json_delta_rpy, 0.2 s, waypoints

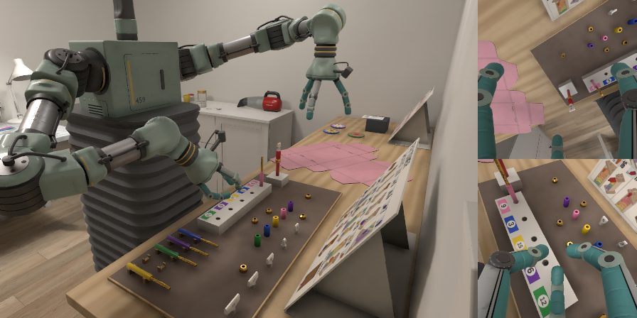R 431 -41 920, 36 62 -70, 61 -72 -32, 28, tips 0 -22 146, 19 11 146, -19 11 147. L 564 234 1096, 0 0 -100, 0 -100 0, 142, tips 0 82 147, 71 -41 147, -71 -41 147. Base. Camera 846 -640 1274, -51 78 -35, 84 54 0

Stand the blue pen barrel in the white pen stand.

{"right": {"position": {"x": 3.7, "y": -29.7, "z": -5.6}, "rotation": {"roll": -7.2, "pitch": 7.1, "yaw": -7.0}, "index": {"index_x": -0.1, "index_y": -0.1, "index_z": 0.0}, "middle": {"middle_x": -0.4, "middle_y": 0.4, "middle_z": 0.2}}, "left": {"position": {"x": 0.0, "y": 0.1, "z": 0.1}}}
